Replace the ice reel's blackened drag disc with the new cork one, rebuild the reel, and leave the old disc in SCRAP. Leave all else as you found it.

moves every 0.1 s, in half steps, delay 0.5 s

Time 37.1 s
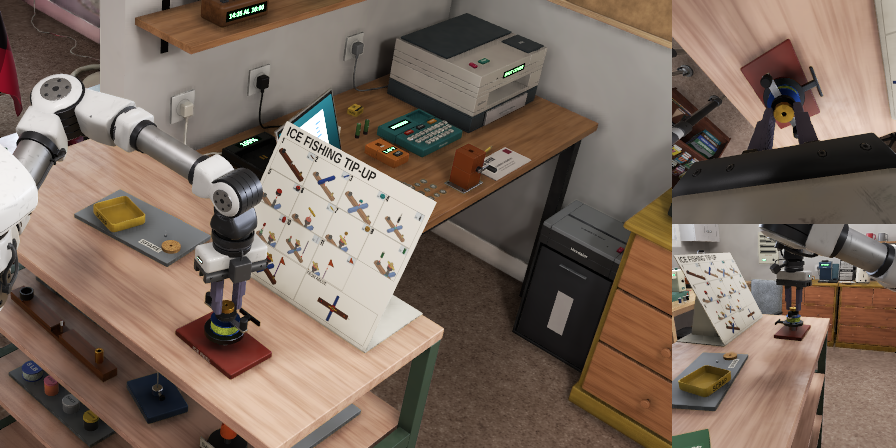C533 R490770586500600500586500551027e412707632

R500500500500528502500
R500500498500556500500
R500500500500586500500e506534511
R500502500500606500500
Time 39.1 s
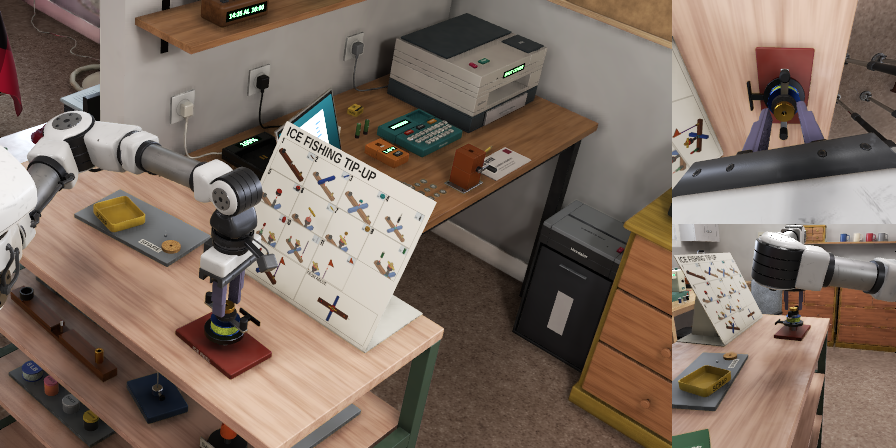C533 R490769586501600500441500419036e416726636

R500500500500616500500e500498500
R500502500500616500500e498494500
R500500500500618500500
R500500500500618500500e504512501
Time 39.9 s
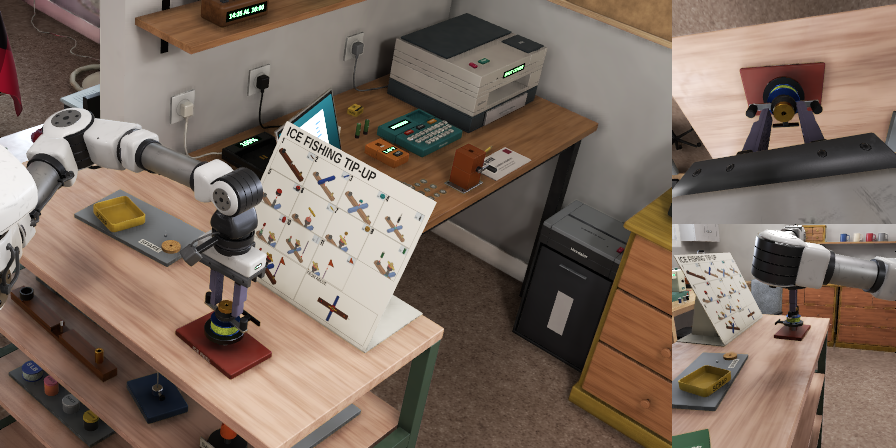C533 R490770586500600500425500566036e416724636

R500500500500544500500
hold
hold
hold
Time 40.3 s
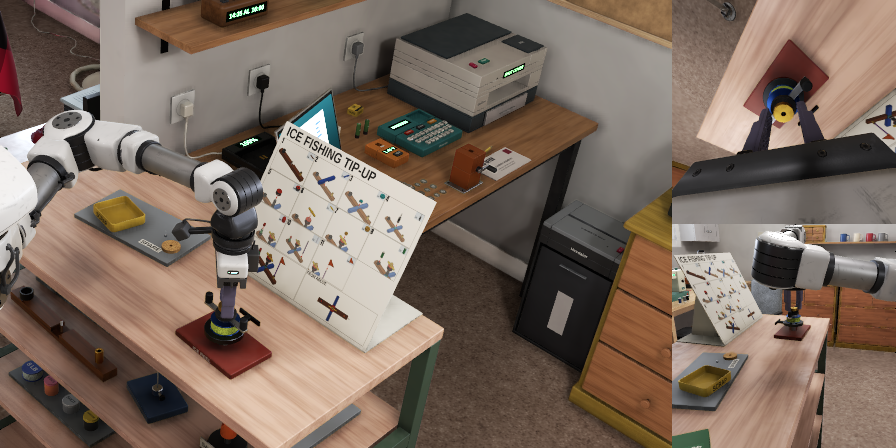C533 R490770586500600500496500600036e416725636

R500500500500500500484
hold
hold
hold
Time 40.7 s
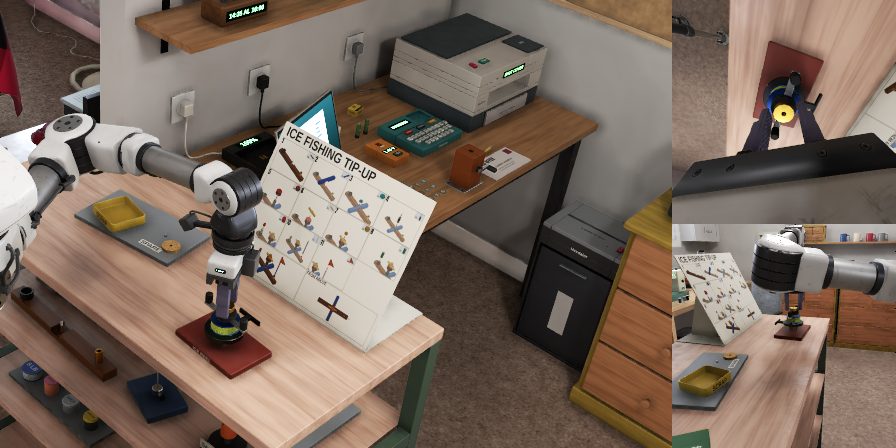C533 R490770586500600500523500597036e416727636

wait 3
R500502500500500500491
R500500500500486500500
R500500500500458500500
R500500500500428500500
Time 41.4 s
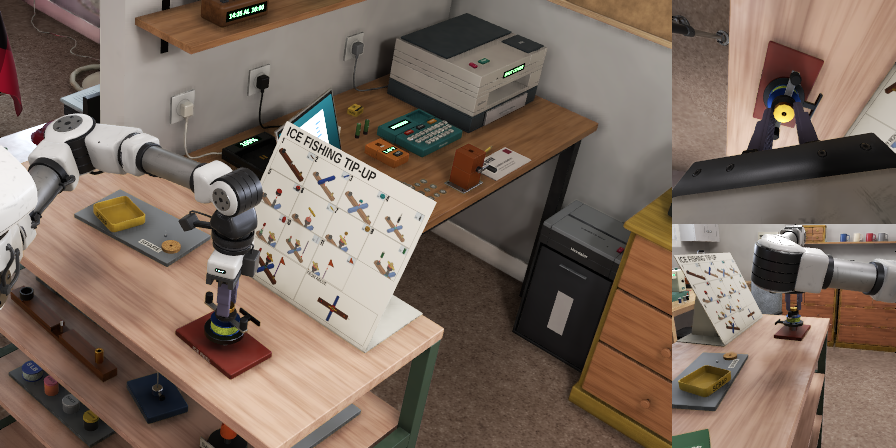C533 R490770586500600500523500597027e416727636

R500500500500404500500
R500500500500388500500
R500500500500382500500
R500500500502382500500
R500500500502384500500
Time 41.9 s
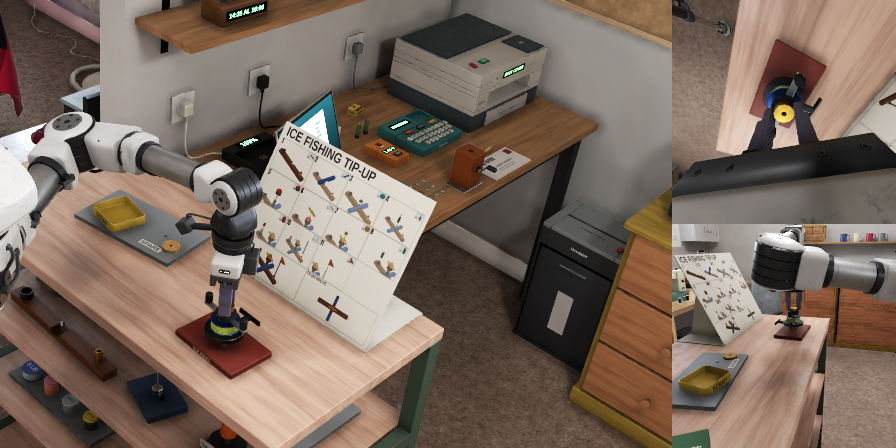C533 R490770586500600500504500600027e416726636

R500500502502384500500
R500500502502382500500
R500500502502382500500
R500500500502384500500e499484496
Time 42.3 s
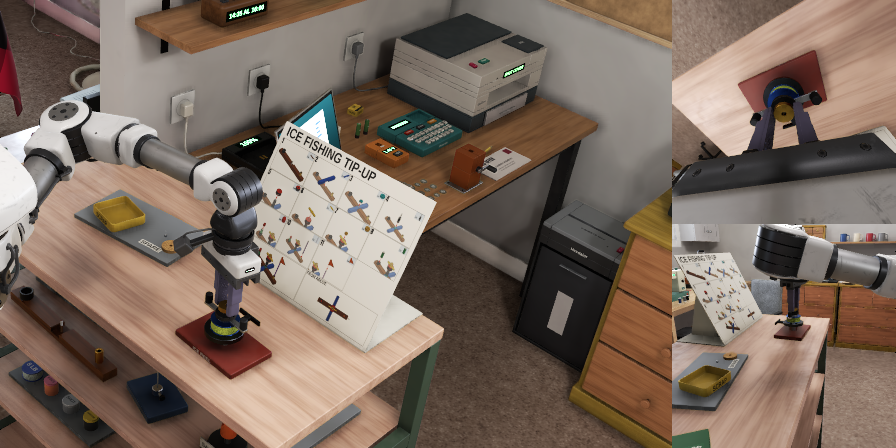C533 R490770586500600500432500574027e415720635

R500500500500384500500e500494498
R500500500500382500500e502498498
R500500500500382500500e502500498
R500500502500382500500e500496498
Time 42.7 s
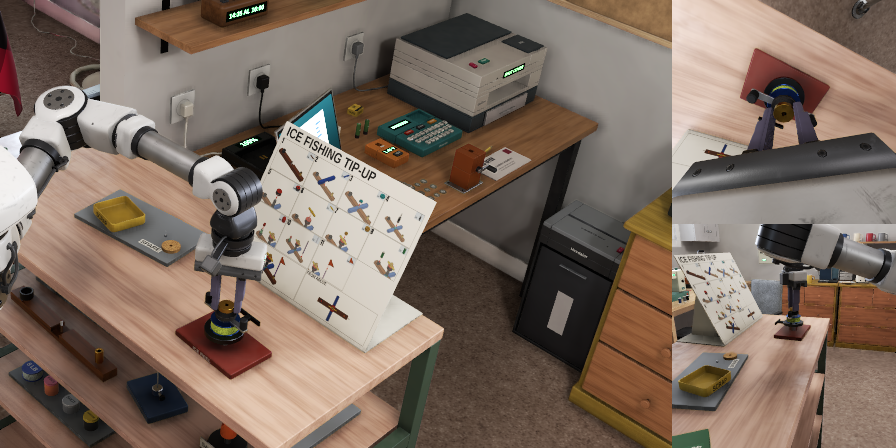C533 R490770586501600500400501500027e413713634

R500500500500382500500e504506501
R500500500502382500500
R500500500500384500500e502506500
R500500502500384500500e502504500
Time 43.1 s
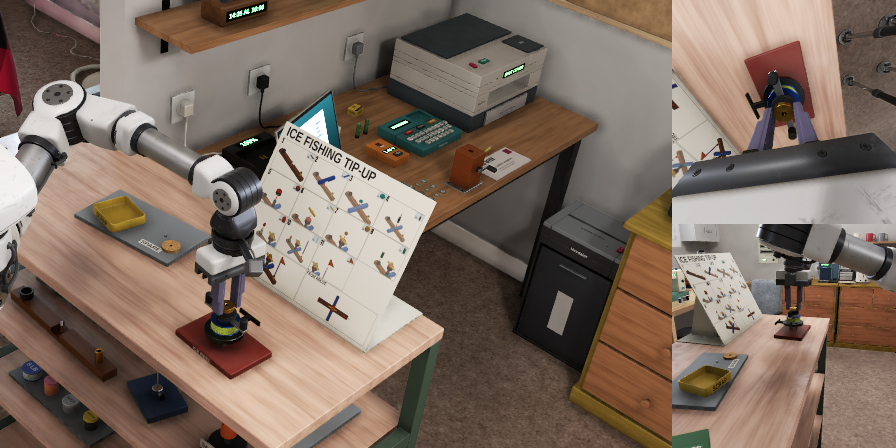C533 R490770586500600500433500426027e413710633

R500500502502382500500e502502500
R500500502502382500500e502500500
R500500502500382500500
R500500502502384500500e503494496
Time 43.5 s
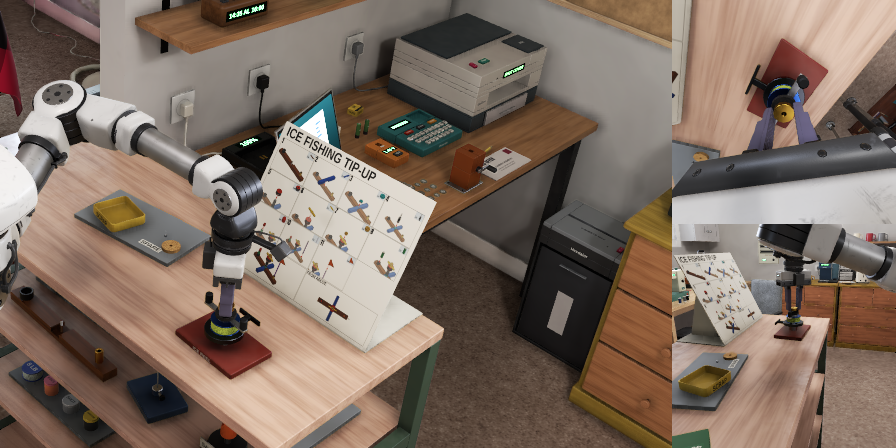C533 R490770586500600500509500400027e413710633

R500500502502384500500e502498498
R500498502500382500500e502500498
R500496502502392500500e502502500
R500496502502410500500
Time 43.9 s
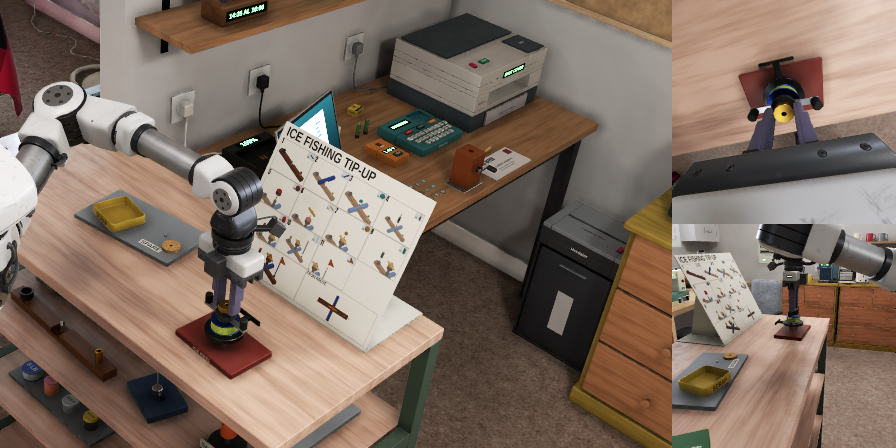C533 R490769586500600500580500440027e413711633

R500496502500438500500
R500496502500470500500
hold
hold
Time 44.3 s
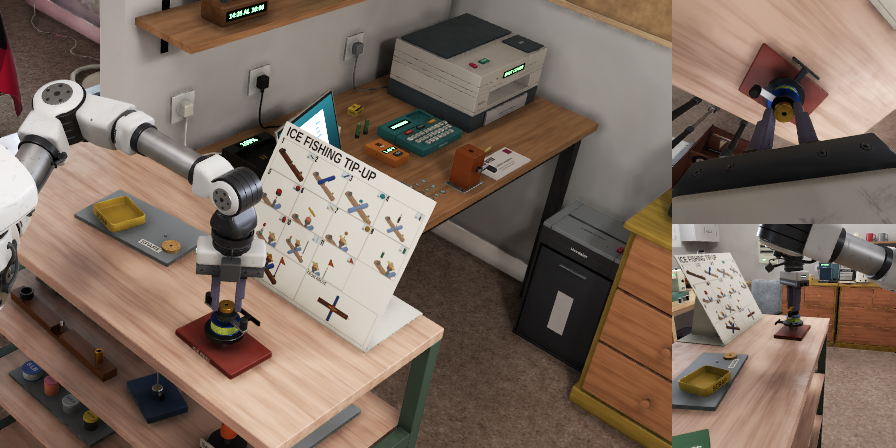C533 R490769586501600500598499518027e413710633

R500496502500500502510
R500496502500500502509
hold
hold
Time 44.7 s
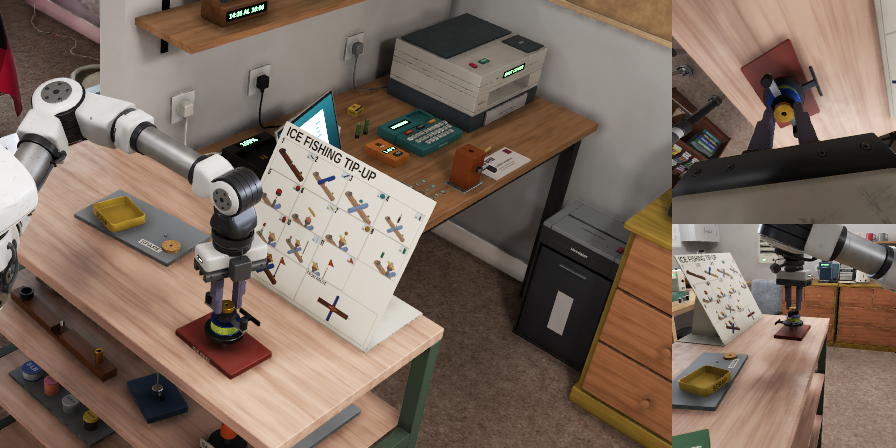C533 R490769586501600500586500552027e412709632

R500496500
R500500498500502500500
R500500498500506500500
R500500500500528500500
R500500500500556500500
R500500500500586500500e506534509
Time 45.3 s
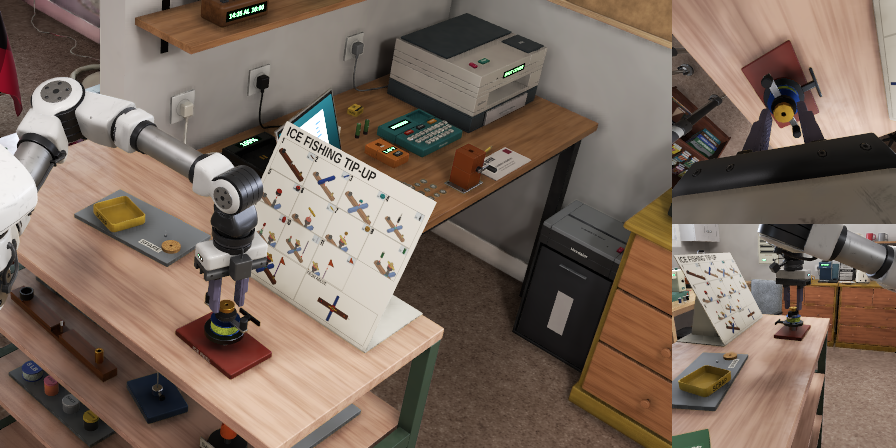C533 R490769587500600500585500552036e412709632

R500500500500606500500
R500502500500614500500
R500502500500616500500
R500502500500618500500
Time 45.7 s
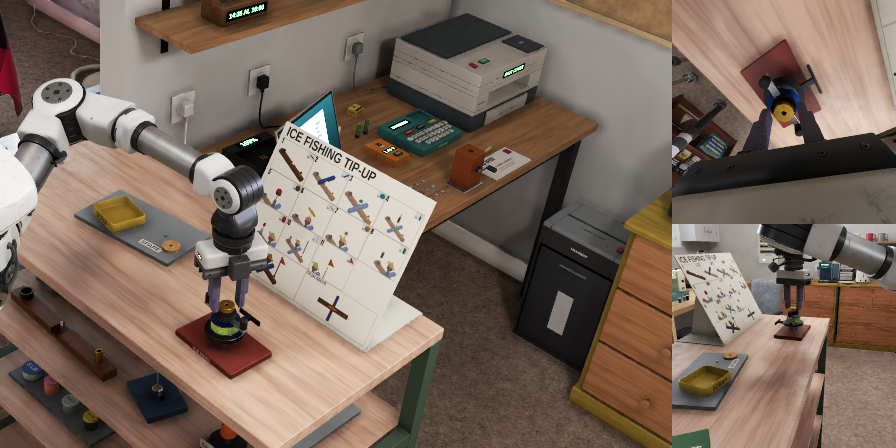C533 R490769586500600500591500540036e413709632

R500500500500618500500e511540506
R500500500500618500500
R500502500500618502500
R500500500500616500500e502498498
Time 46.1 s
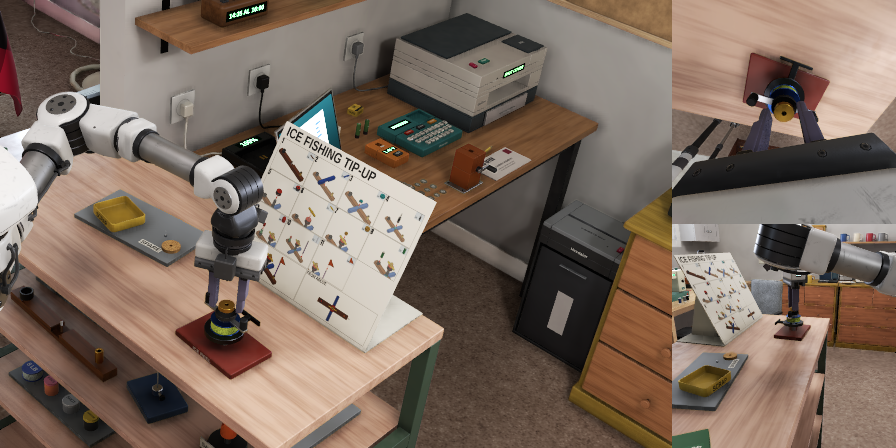C533 R490769586500600500595500468036e414716634

R500500498498616500500
R500500500498618500500
R500502500500618502500e500496500
R500502500500618500500e498486498
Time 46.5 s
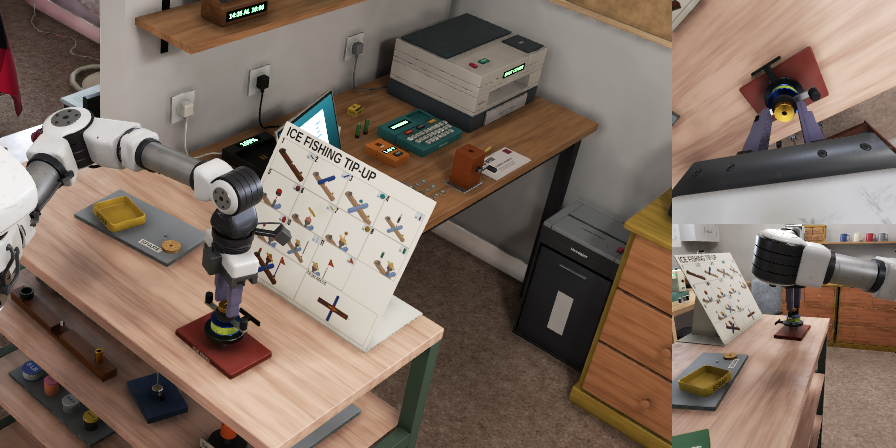C533 R490769586500600500540500408036e416724636

R500498500500616500500
R500500500498616500500e500504500
R500502500500618500500e498494500
R500500500500618500500
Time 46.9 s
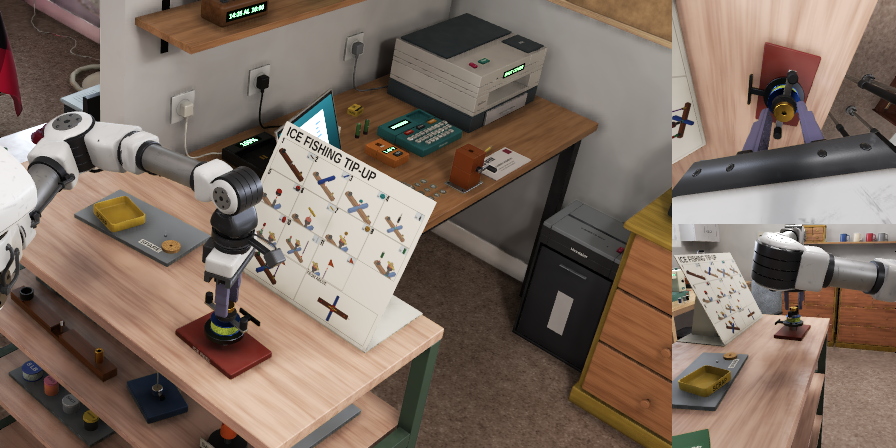C533 R490769586500600500459500409036e416726636

R500500500500618500500e500500500
R500502500500616502500e500492498
R500500500500616502500
R500500500498618500500e504514501
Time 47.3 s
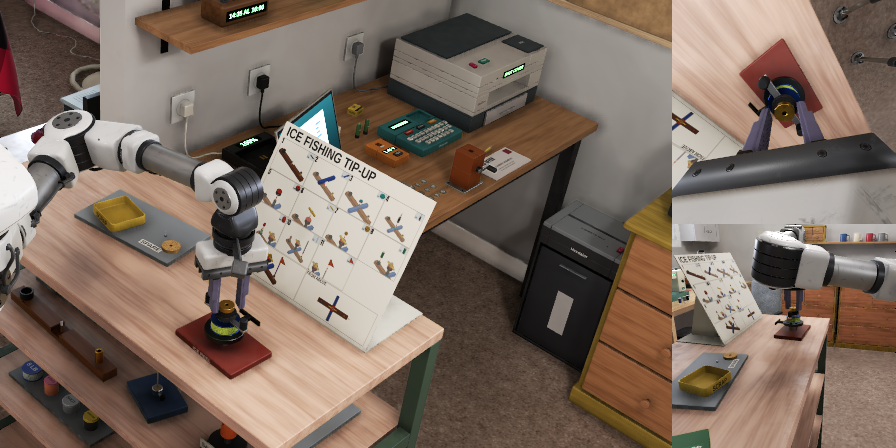C533 R490769586500600500409500459036e416725636

R500502500498618500500e496492499
R500500500500618500500
R500498500500614500500
R500500500500598500500
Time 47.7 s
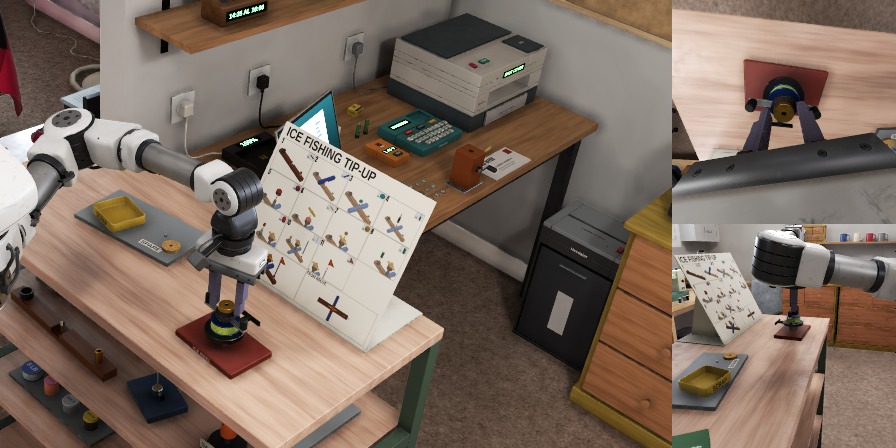C533 R490769586500600500413500549036e416724636

R500502500500576500500
R500500500500544500500
R500500500500518500500
hold
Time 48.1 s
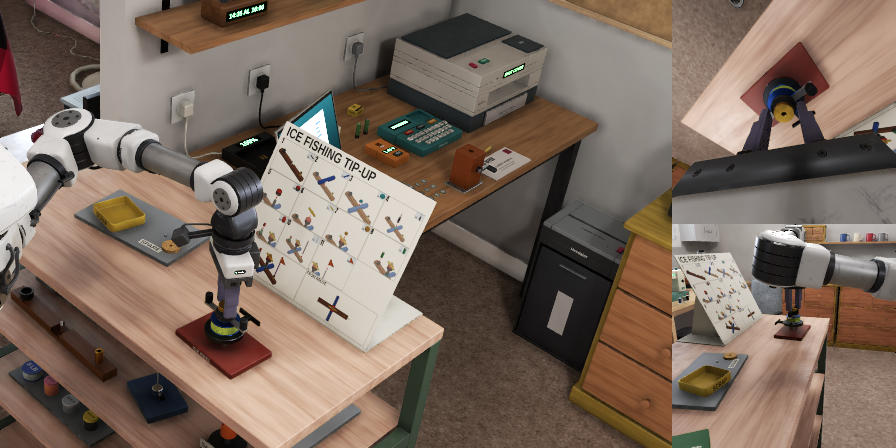C533 R490769586500600500478500598036e416724636

hold
R500500500500498500484
hold
hold
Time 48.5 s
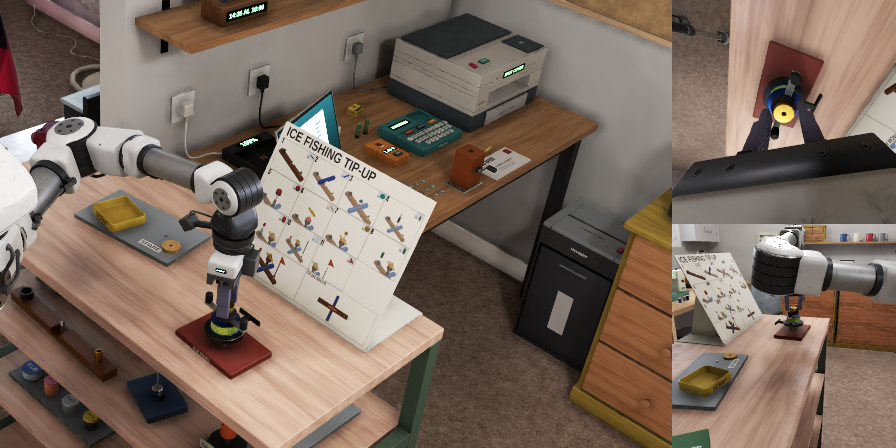C533 R490769586500600500523500597036e417729636

hold
hold
hold
R500500500500496500492
R500500500500472500500
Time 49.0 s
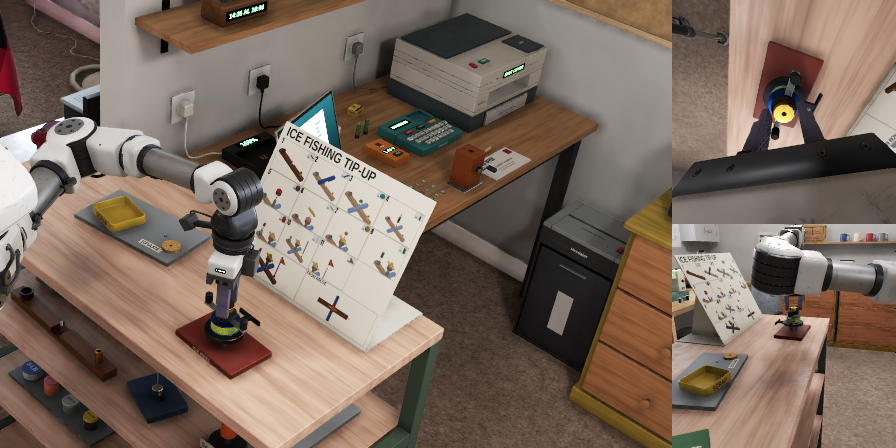C533 R490770586500600500523500597036e417729636

R500500500500444500500
R500500500500414500500
R500500500500396500500
R500500500502386500500
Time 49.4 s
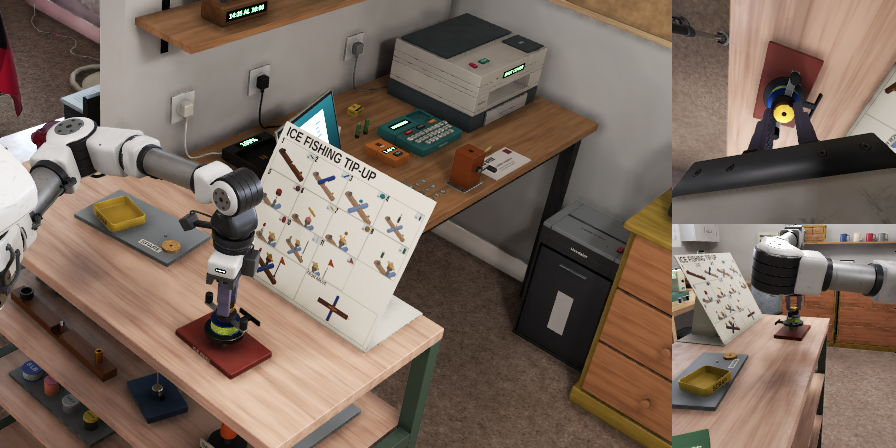C533 R490770586500600500523500597026e417729636

R500500500502384500500
R500500502500382500500
R500500502502382500500
R500500502502382500500
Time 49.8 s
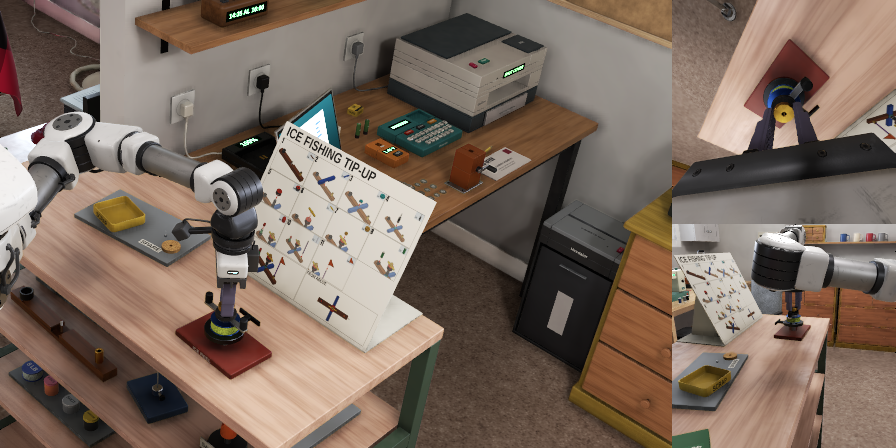C533 R490770586500600500478500598026e416726636

R500500502502382500500
R500500502502382500500
R500500502502382500500
R500500502502384500500e501488496
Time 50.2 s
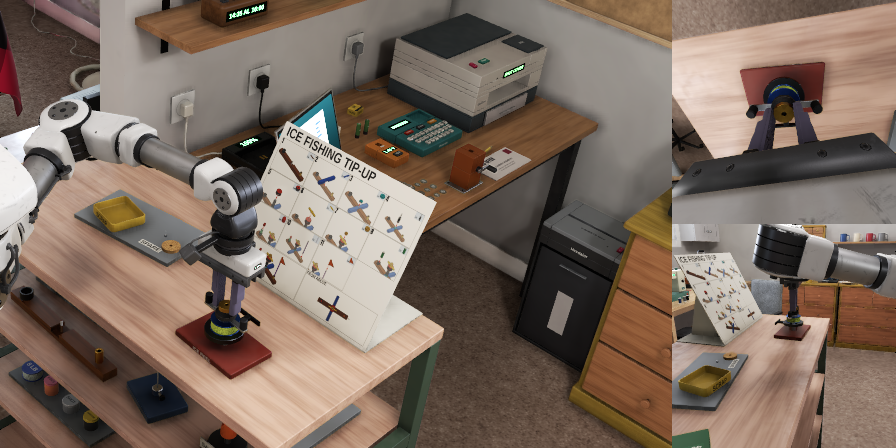C533 R490770586500600499413501550026e415720635

R500500502502384500500
R500500500500382500500e502508502
R500500500502382500500e502502500
R500500500502382502500e504504501
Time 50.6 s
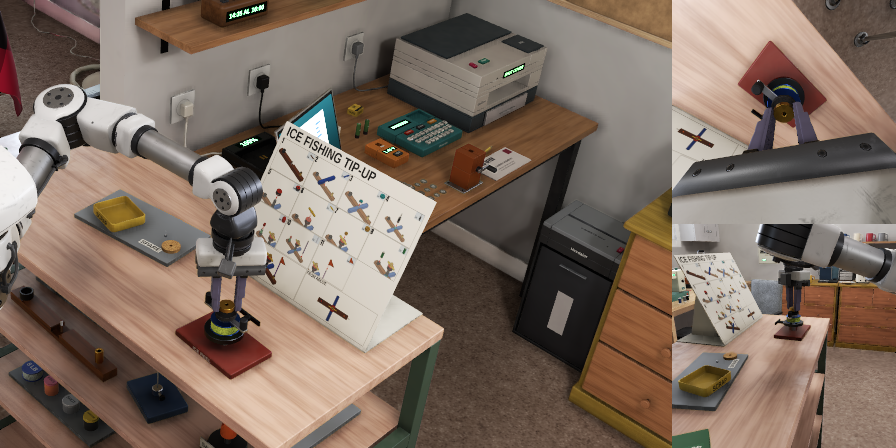C533 R490770586501600500405500470026e413712633

R500500500500382500500e500500500
R500500500500382500500e498496500
R500500500500384500500e502504500
R500500500502384500500
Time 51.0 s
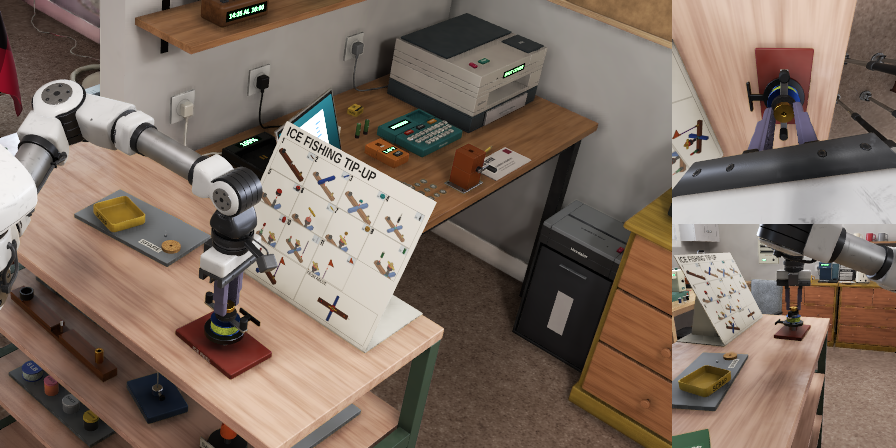C533 R490769586501600500458500409026e412710633

R500500500502382500500e504506501
R500500500502382500500e502502500
R500500500502382500500e502506502
R500498500502382500500e500494498
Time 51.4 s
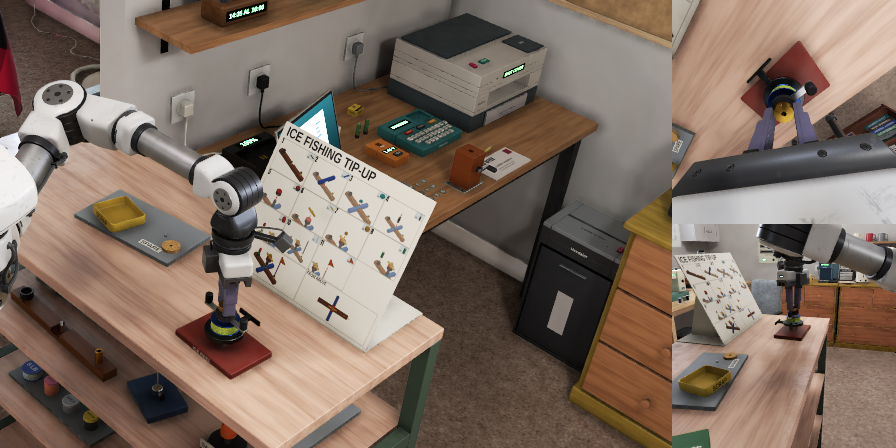C533 R490769586500600500539500408026e413710633

R500496500502386500500
R500496500502402500500
R500494502500422502500e498474489
R500494502500456502500
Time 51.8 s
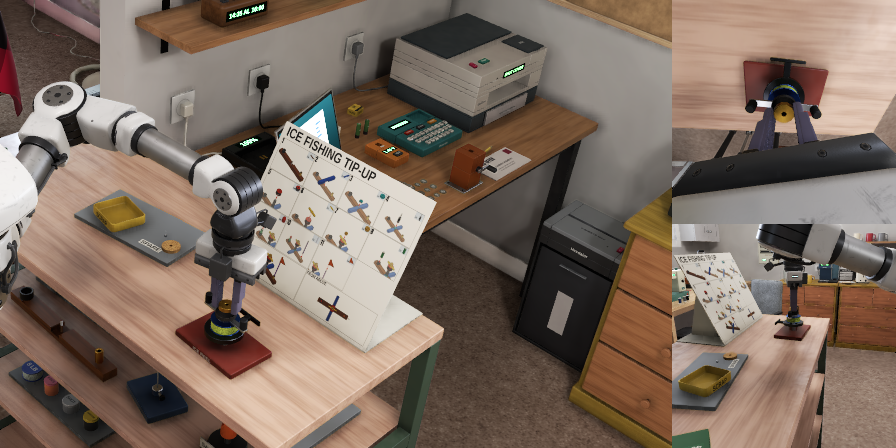C533 R490769586500600500594499467026e413711633

hold
R500494500502498500500
hold
hold
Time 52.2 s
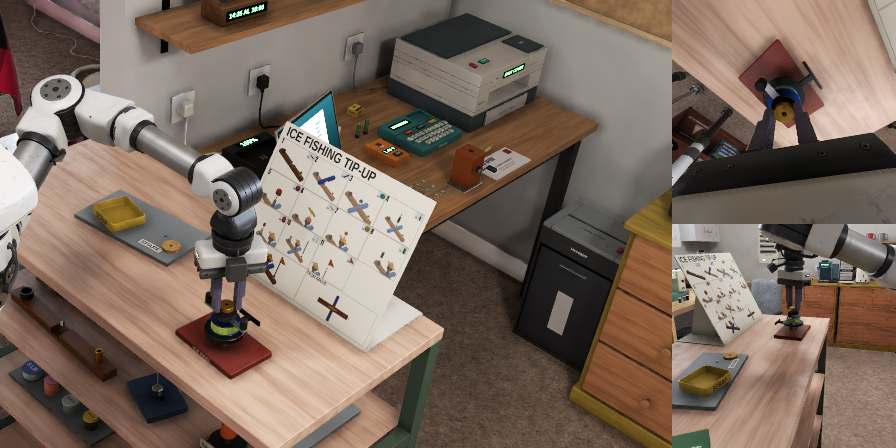C533 R490769586501600500594499533026e412707632

R500494500500500500510
hold
hold
hold
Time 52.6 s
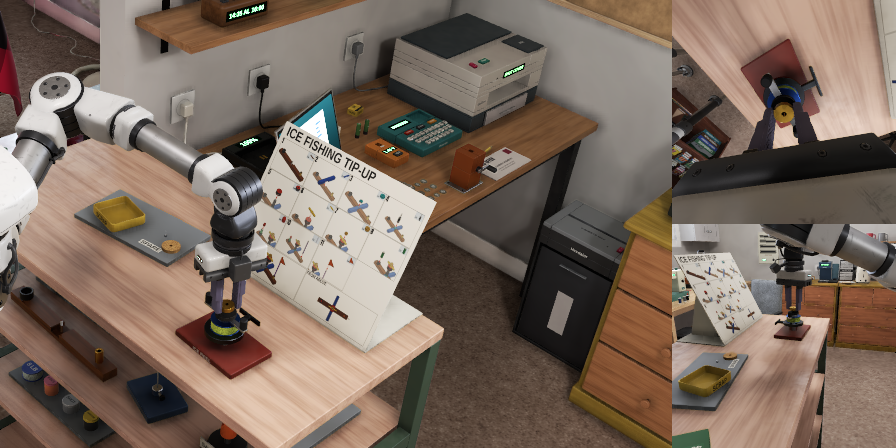C533 R490769586500600500586500551026e412706631

R500502500500504502500
R500502502500528502500
R500502500500556500500
R500500500500586500500
R500500500500606500500
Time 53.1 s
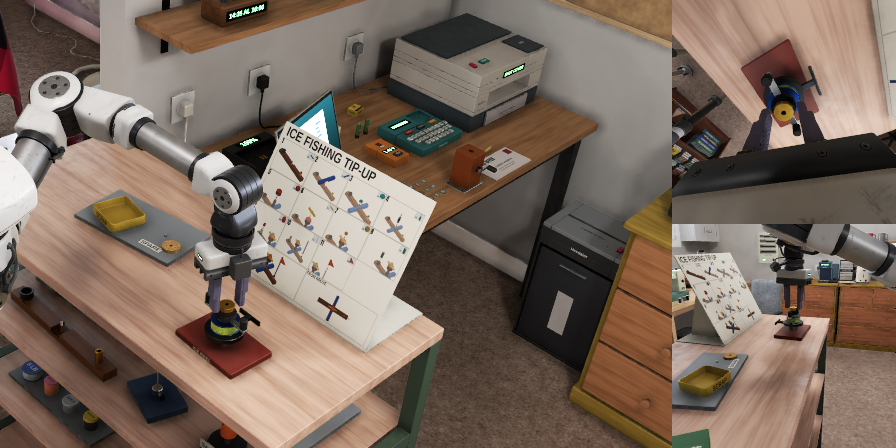C533 R490768586501600500586499551036e412705631

R500500500498614500500e508546514
R500502500498616500500
R500502500500616500500
R500502500500618500500
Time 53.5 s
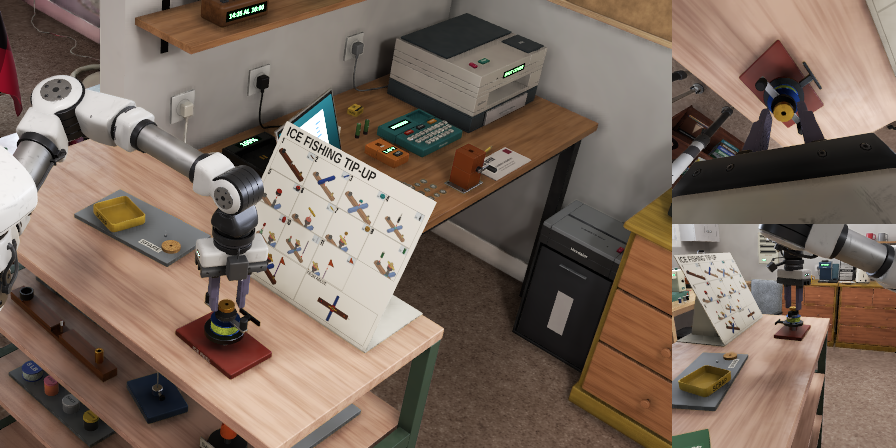C533 R490769586500600500596500527036e412707632

R500500498500618500500
R500500500500616500500e509536506
R500500500500616500500
R500502500500616500500e502512502
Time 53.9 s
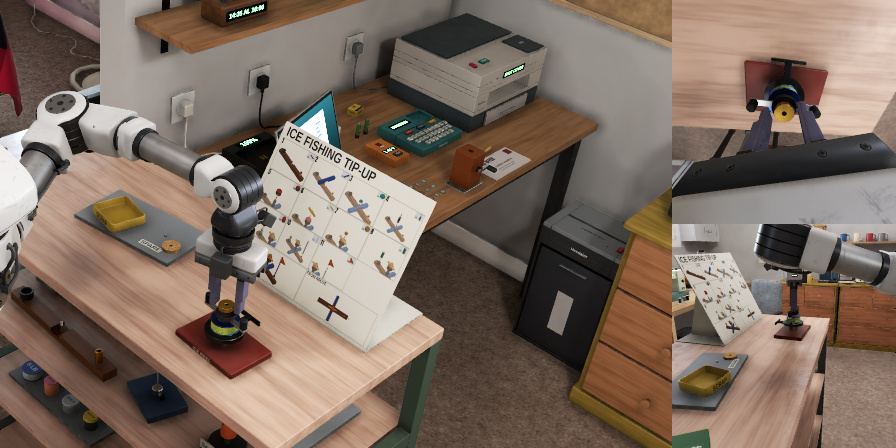C533 R490769586500600500586500449036e414716634

R500500500500616500500e498494500
R498500500500618500500
R500500500500618502500e502502500
R500502500500616502500e502496498
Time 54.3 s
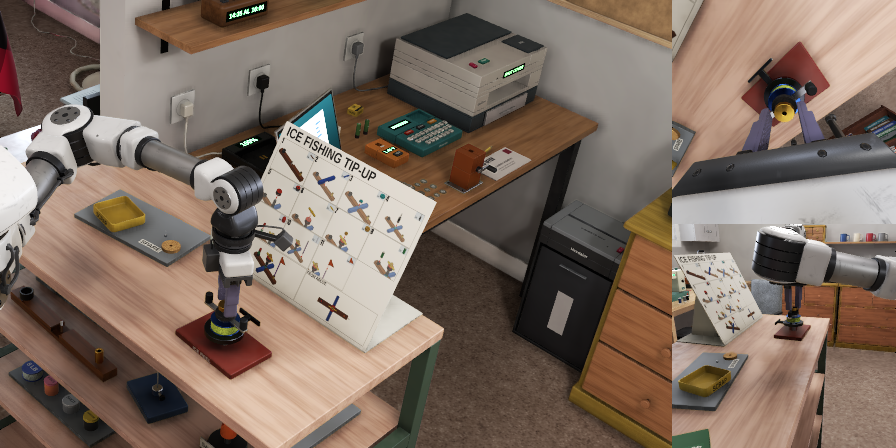C533 R490769586500600500521500402036e416723635

R500500500500616500500
R500500500498618500500e500510502
R500500500498618500500e496492499
R500500500500616502500
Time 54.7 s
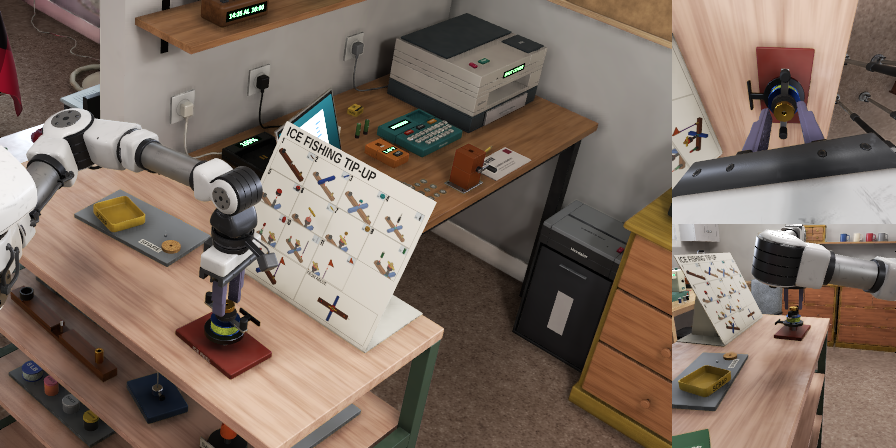C533 R490769586500600500451501413036e416724636

R500500500500616500500e504504499
R502502500500616500500e500492498
R500502500500618500500
R498500500500618500500
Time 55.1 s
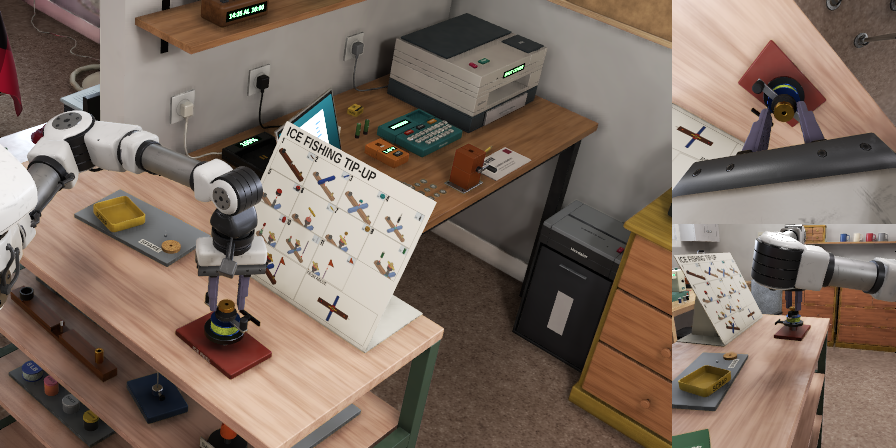C533 R490769586500600500401500488036e416726636

R500500500498616502500e500498500
R500500500500614502500e498490500
R500500500500598500500
R500502498500578500500
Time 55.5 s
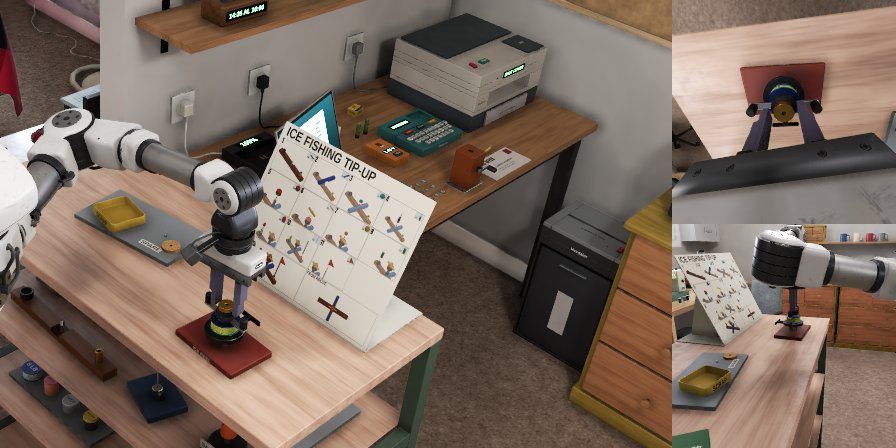C533 R490769586500600500424500565036e416724636

R500500500500544500500
hold
R500500500500502500500
hold
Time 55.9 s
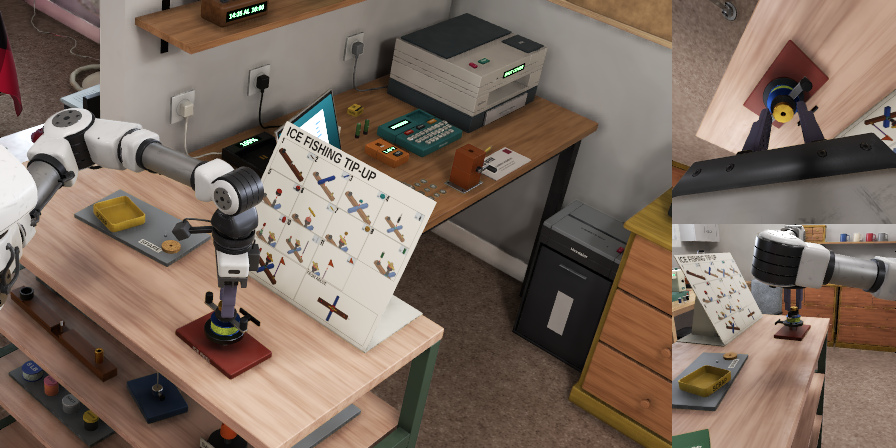C533 R490769586500600500495500600036e416724636

R500500500500500500484
hold
hold
hold
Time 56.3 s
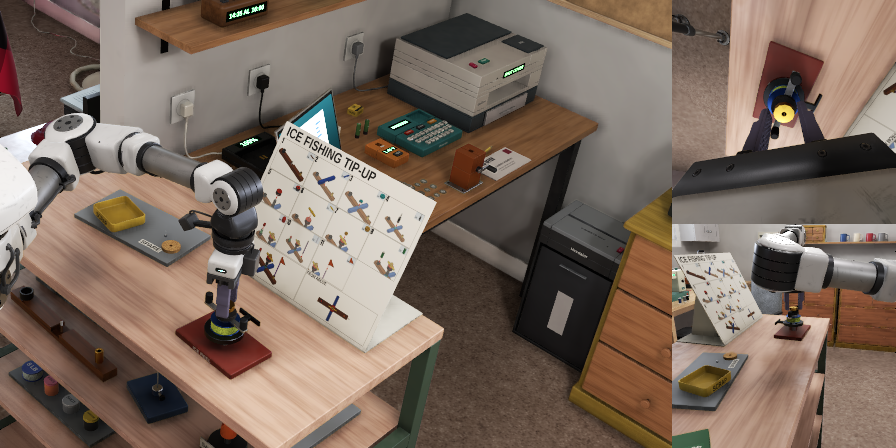C533 R490769586500600500522500598036e417727636

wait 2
R500500500500496500492
R500500500500472500500
R502500500500444500500
R502500500500414500500
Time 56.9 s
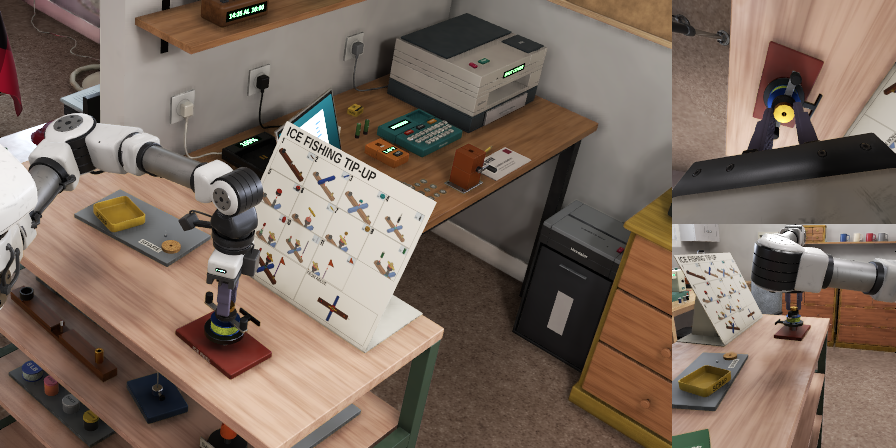C533 R490769586500600500522500598027e417727636

R502500500500394500500
R500500500500386500500
R500500500502384500500
R500500500502382500500
R502500500502382500500
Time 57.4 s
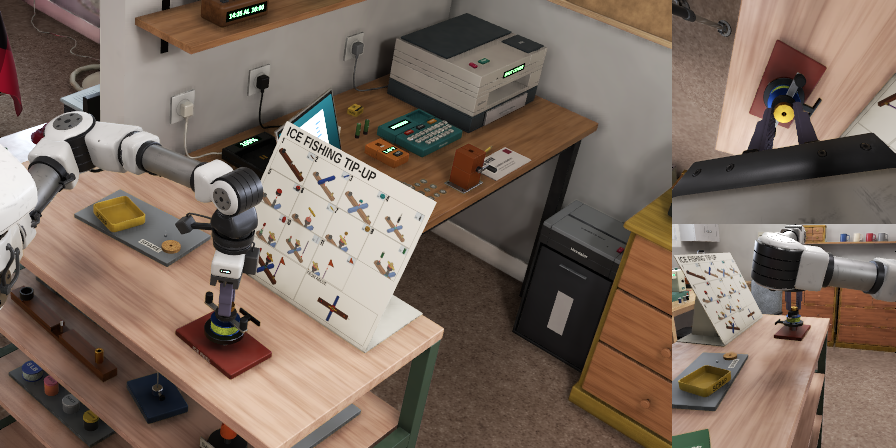C533 R490769586500600500503500600027e416725636

R502500500502384500500
R502500500502384500500e492452486
R502500500502384500500e497472491
R500500502502382500500e498492498
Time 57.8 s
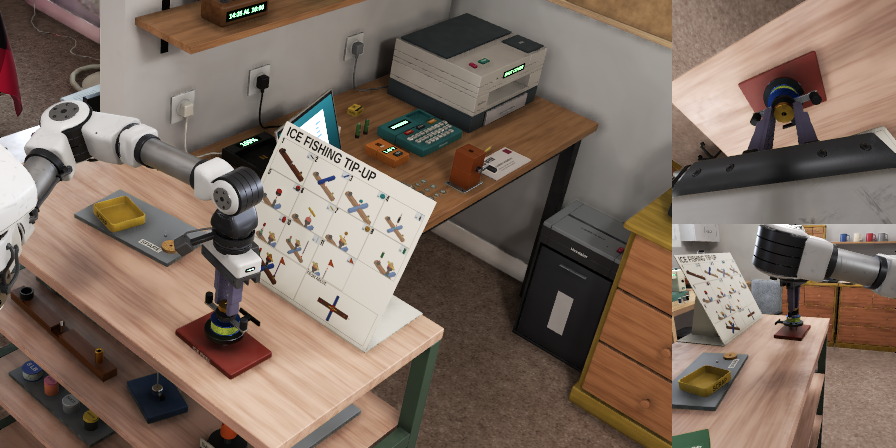C533 R490769586500600500432500574027e415719635

R500500500500382500500e498498500
R500500500500384498500e498504502
R500500500502384500500
R500500500502384500500e502506502
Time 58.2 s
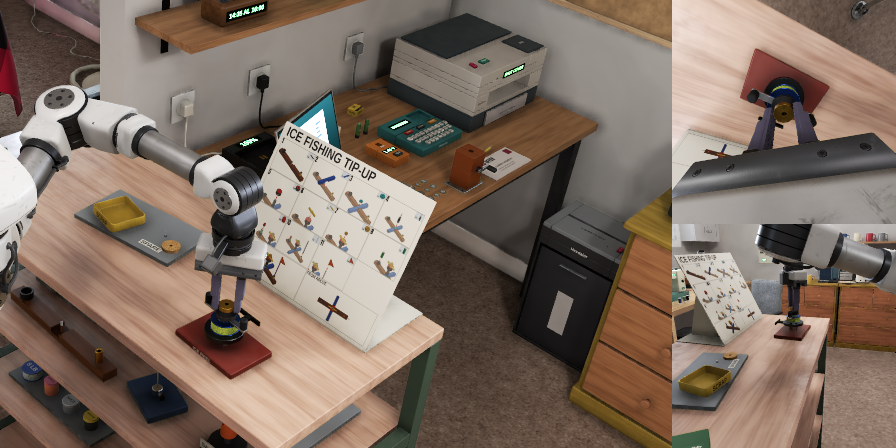C533 R490769586500600500400500500027e413711633

R500500500500382500500
R502502500500384498500e502508502
R500500502502384500500e500504502
R500500500500384500500e500500500
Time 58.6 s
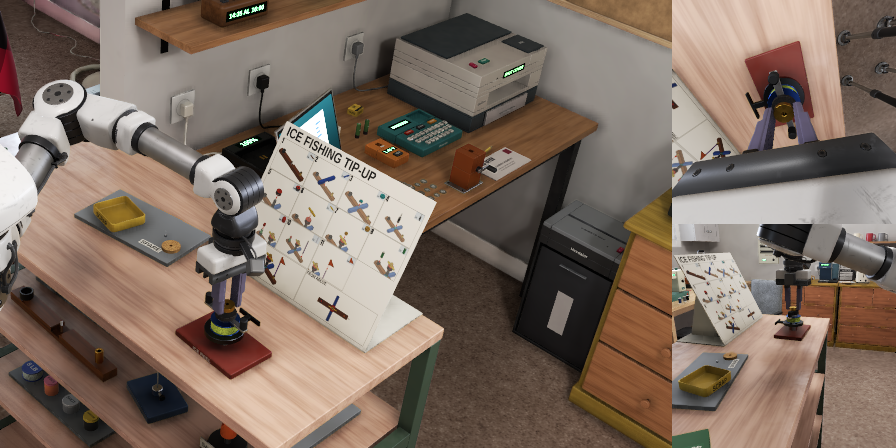C533 R490769586500600500426500433027e413710633

R500500500500382500500e500502500
R500500500502382500500e500494498
R500500500502384500500e502506502
R500500502502384500500e500498500
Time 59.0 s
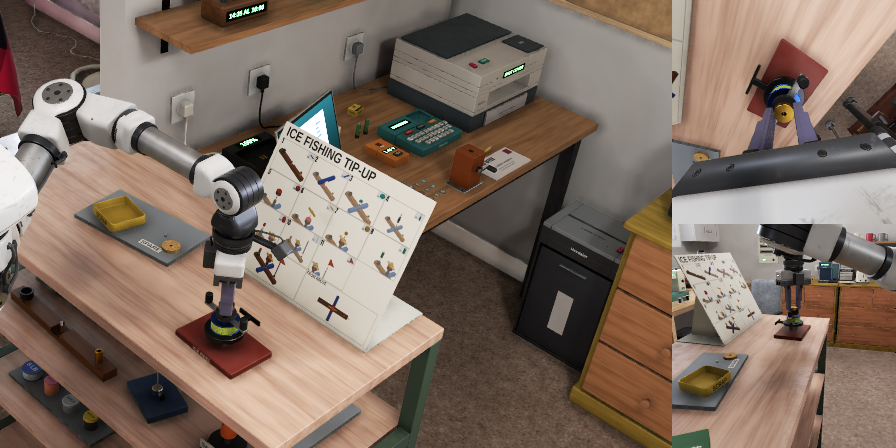C533 R490769586500600500509500400027e413710633

R500498500500384500500e498502502
R500496500500386500500e498502502
R500496500500400500500
R500498500502422500500
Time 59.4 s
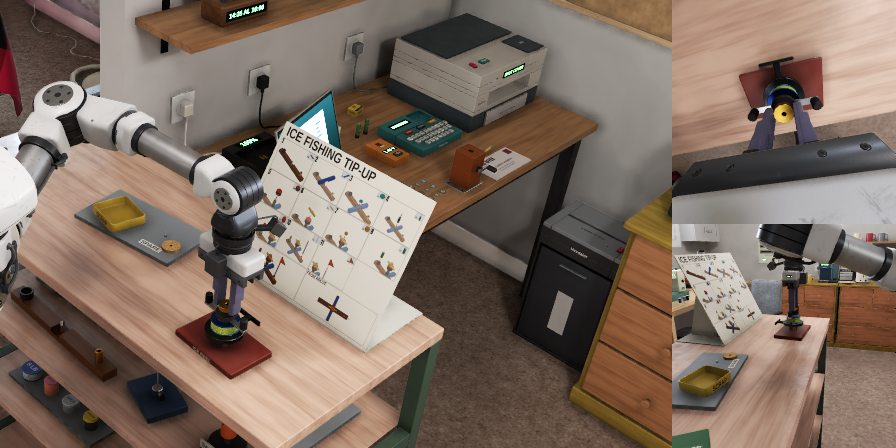C533 R490769586500600500580500440027e413710633

R500498500502456500500
R500498500500484500500
hold
hold
